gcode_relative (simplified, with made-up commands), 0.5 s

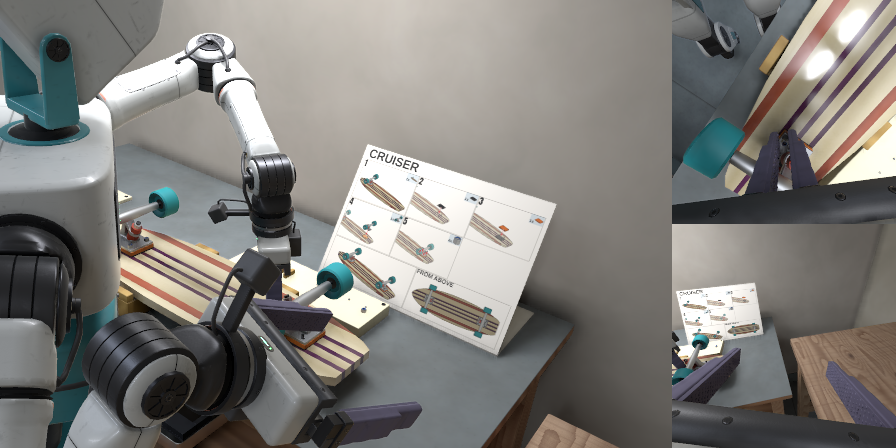R 365 -339 333, 81 41 -43, 36 -91 -19, 128. L 387 91 96, 6 -1 -100, 15 99 0, 14. Base. Camera 151 -827 748, 30 84 -44, 95 -30 8

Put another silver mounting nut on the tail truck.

T2 G91 G1 X-9.7 Y16.7 Z15.3 A-0.4 B-0.2 C4.0 S17.0
